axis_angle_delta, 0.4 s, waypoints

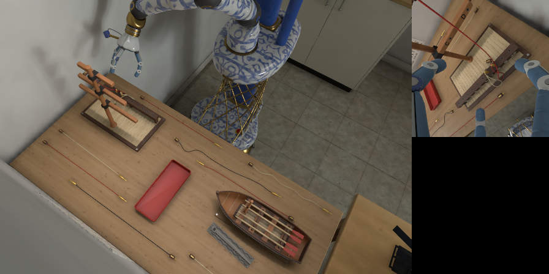R 523 -323 190, 67 2 -75, -74 -15 -66, 116, tips 0 -66 147, 58 33 147, -57 33 147. Base. Camera 1043 387 1152, -42 -22 -88, -55 83 6

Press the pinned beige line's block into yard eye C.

position: 0.5 0.1 -0.5; rotation: -0.63 0.18 0.75 20.2; gripper: 8.8; thumb: 0.0 0.9 0.0; index: -1.7 -0.9 0.0; middle: 1.5 -0.9 0.0
base: 0.0 -0.1 0.0
